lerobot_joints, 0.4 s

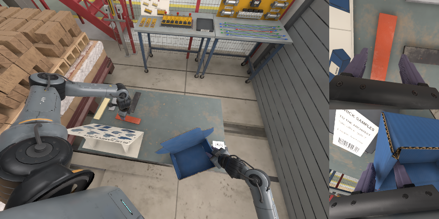R joints 29 34 -47 96 -60 -35 27, 478 -102 135, 26 39 -88, -96 15 -22, 40. L joints 45 74 -84 96 -64 -26 46, 300 524 89, -11 24 -97, 90 44 0, 68. Torso joints 628. Base. Head 41 62. Camera 208 42 892, 35 31 -88, 66 -75 0
{"right_j1.pos": 28.5, "right_j2.pos": 34.3, "right_j3.pos": -46.7, "right_j4.pos": 96.3, "right_j5.pos": -60.0, "right_j6.pos": -35.0, "right_j7.pos": 27.4, "right_grip.pos": 42, "left_j1.pos": 45.4, "left_j2.pos": 74.3, "left_j3.pos": -84.5, "left_j4.pos": 95.9, "left_j5.pos": -64.2, "left_j6.pos": -25.6, "left_j7.pos": 46.0, "left_grip.pos": 72, "t1.pos": 627.9, "forward.pos": 0.0, "left.pos": 0.0, "turn_left.pos": 0.0, "pan.pos": 41.3, "tilt.pos": 61.9}

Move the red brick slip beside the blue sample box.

{"right_j1.pos": 28.6, "right_j2.pos": 34.0, "right_j3.pos": -46.9, "right_j4.pos": 96.1, "right_j5.pos": -59.9, "right_j6.pos": -35.1, "right_j7.pos": 27.3, "right_grip.pos": 42, "left_j1.pos": 45.6, "left_j2.pos": 74.3, "left_j3.pos": -84.4, "left_j4.pos": 95.9, "left_j5.pos": -64.4, "left_j6.pos": -25.5, "left_j7.pos": 46.0, "left_grip.pos": 72, "t1.pos": 627.9, "forward.pos": 0.0, "left.pos": 0.0, "turn_left.pos": 0.0, "pan.pos": 41.2, "tilt.pos": 61.9}
